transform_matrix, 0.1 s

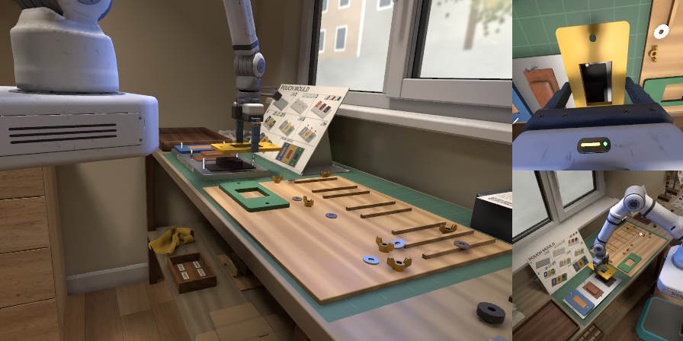R 555 147 90, 0 0 -100, -27 -96 0, 99. Base. Camera -95 -633 270, 64 73 -24, 76 -65 5
matrix: 0.964 -0.266 0.002 0.555 -0.266 -0.964 -0.004 0.147 0.003 0.003 -1.000 0.090; gripper: 0.099
base: 0.000 0.000 0.000

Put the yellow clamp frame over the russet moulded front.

matrix: 0.964 -0.265 0.002 0.552 -0.265 -0.964 0.000 0.203 0.002 -0.001 -1.000 0.089; gripper: 0.089
base: 0.000 0.000 -0.001
